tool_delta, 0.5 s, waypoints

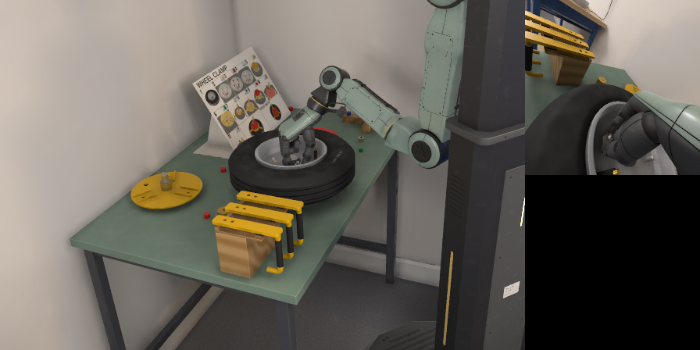R 39 798 1545, 0 100 0, -98 0 -18, 7, tips 20 38 149, 21 74 150, 9 54 83, -14 51 75. Base. Camera 1647, -4 47 88, 100 8 0

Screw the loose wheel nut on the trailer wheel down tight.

R500500500500500500494t484505499i516495499m500500499r500500499 B500500500
